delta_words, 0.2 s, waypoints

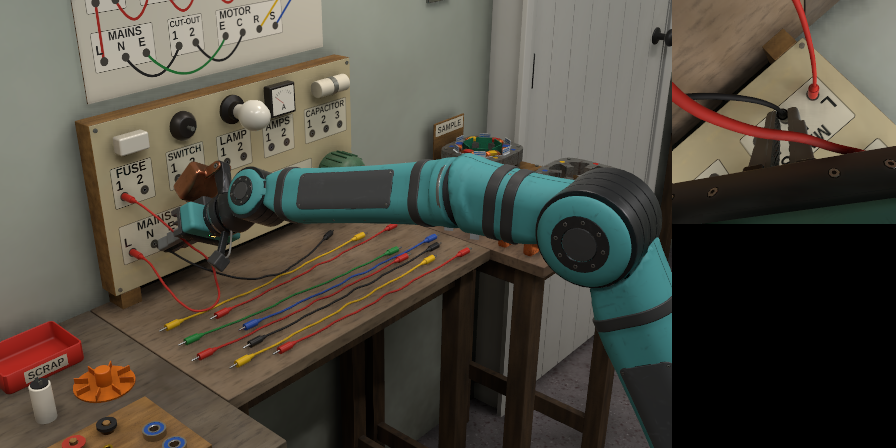R -309 613 1284, -78 52 35, -61 -50 -62, 10. Base. Camera 723, -1 41 91, 100 3 0

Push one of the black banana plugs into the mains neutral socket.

R left 5 down 1 away 5 close 10 B500500500
